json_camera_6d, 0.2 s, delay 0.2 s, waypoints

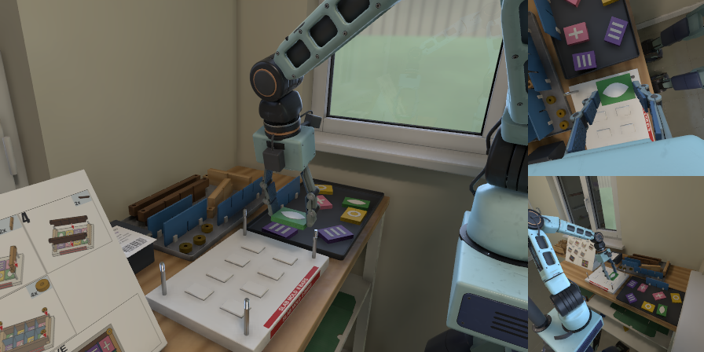R 56 70 745, 12 82 56, 86 19 -48, 73. Base. Camera 1237, 2 -94 -35
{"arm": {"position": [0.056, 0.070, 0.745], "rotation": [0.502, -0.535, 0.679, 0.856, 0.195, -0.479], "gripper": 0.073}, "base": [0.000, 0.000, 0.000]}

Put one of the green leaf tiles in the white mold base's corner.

{"arm": {"position": [0.043, 0.135, 0.749], "rotation": [0.510, -0.528, 0.679, 0.851, 0.197, -0.486], "gripper": 0.067}, "base": [0.000, -0.001, -0.001]}
